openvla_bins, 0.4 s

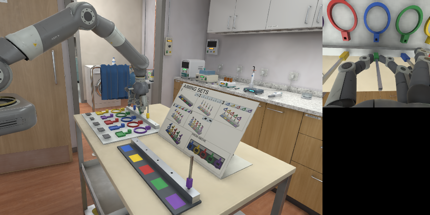R -126 7 1204, -2 93 36, -54 -31 78, 8, tips 0 -17 175, 30 108 169, 0 14 177, -30 108 170. Base. Camera 431, 5 -96 -29

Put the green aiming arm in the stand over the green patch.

130 102 119 128 128 128 0 128 128 128 128 121 132 128 128 128 128 122 131 128 128 128
